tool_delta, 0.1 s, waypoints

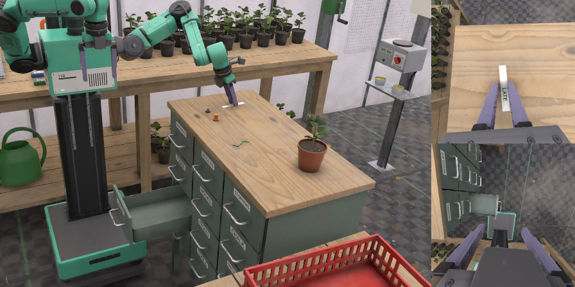R -337 532 1335, 0 100 0, -90 0 -44, 80. L 111 730 1627, 33 93 19, 51 0 -86, 20. Camera 1669, 3 49 87, 100 -6 0

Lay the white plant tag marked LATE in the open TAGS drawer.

R501499500 L499503504500500500496
